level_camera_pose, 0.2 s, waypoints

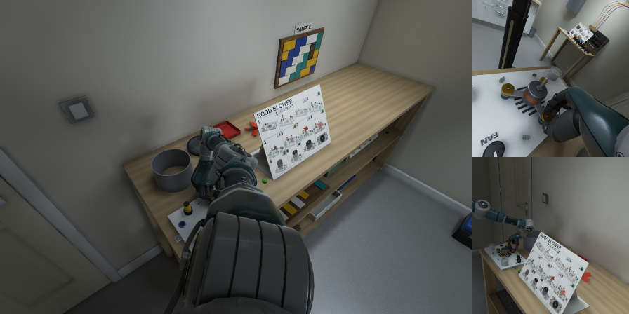R -102 703 545, 5 100 -7, -31 -5 -95, 15, tips 14 33 123, 24 65 125, 6 61 124, -10 40 64, -21 39 58. Base. Head -83 43. Camera 1628, 0 68 73, 100 0 0
R475676386505600493469495405015t500500500i500500500m500500500r500500500l500500500 B500500500 E500500

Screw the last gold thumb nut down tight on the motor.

R474676386505600493454497411000t503519494i498488496m499494497r500500497l501500497
